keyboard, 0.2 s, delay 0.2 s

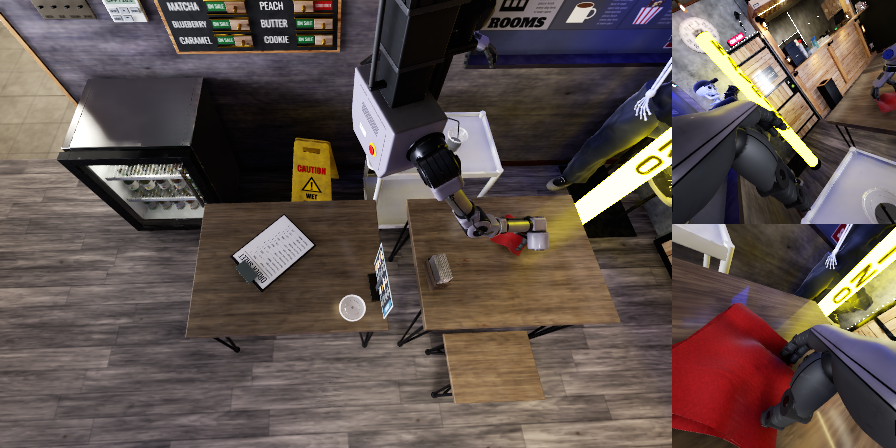R 877 1444 635, 0 100 -1, 70 1 71, 79, tips 15 -1 124, 25 94 126, 5 93 125, -15 89 122, -37 88 110. L 634 1036 1291, 34 93 -16, -85 37 38, 94, tips 15 8 124, 25 -101 125, 5 -102 126, -16 -101 122, -39 -98 105. Base. Camera 2200, 1 90 45, 100 -2 0

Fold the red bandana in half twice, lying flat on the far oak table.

R> a1 f1 s1 z17 thumb -1 -4 -1 index 0 5 -1 middle 0 3 0 ring 0 6 0 little -1 4 -2 L> x1
